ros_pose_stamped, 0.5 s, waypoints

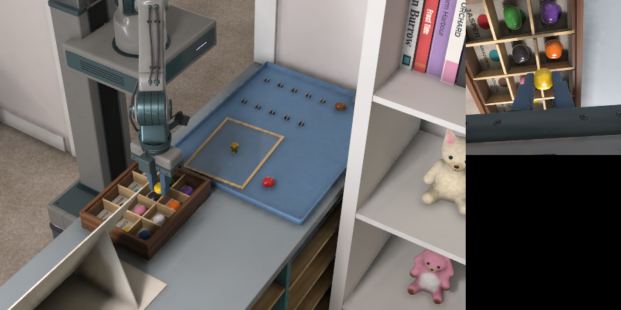R 459 -440 92, 0 0 -100, 100 -1 0, 23. Base. Camera 1302 -1418 1291, -42 63 -65, 84 55 0
pose: {position: {x: 0.4591, y: -0.4402, z: 0.0916}, orientation: {x: -0.712, y: -0.702, z: -0.001, w: 0.001}}
gripper: {position: 0.0230}
base: {forward: 0.0000, left: 0.0000, turn_left: 0.000}

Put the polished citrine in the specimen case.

pose: {position: {x: 0.4261, y: -0.5295, z: 0.0791}, orientation: {x: -0.701, y: -0.713, z: -0.002, w: 0.000}}
gripper: {position: 0.0193}
